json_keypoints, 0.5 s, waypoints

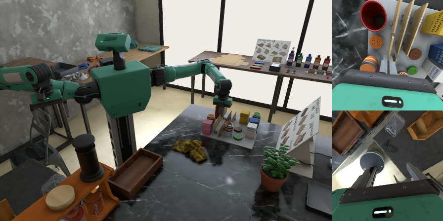R 384 -427 356, 0 0 -100, 0 -100 0, 110. L 417 525 96, 0 0 -100, 85 52 0, 3. Base. Camera 1383 -400 863, -77 41 -49, 49 87 -3
{"right": {"points": [384.1, -427.4, 475.7, 383.8, -362.4, 355.7, 383.8, -492.4, 355.7]}, "left": {"points": [417.0, 525.4, 216.1, 427.3, 531.2, 96.2, 407.6, 519.1, 96.1]}, "base": [0.0, 0.0, 0.000]}

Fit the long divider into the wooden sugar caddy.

{"right": {"points": [383.9, -429.0, 475.3, 383.7, -363.8, 355.4, 383.7, -493.8, 355.2]}, "left": {"points": [426.5, 472.7, 293.6, 435.2, 476.8, 173.6, 418.1, 466.4, 173.7]}, "base": [-0.8, -0.4, 0.000]}
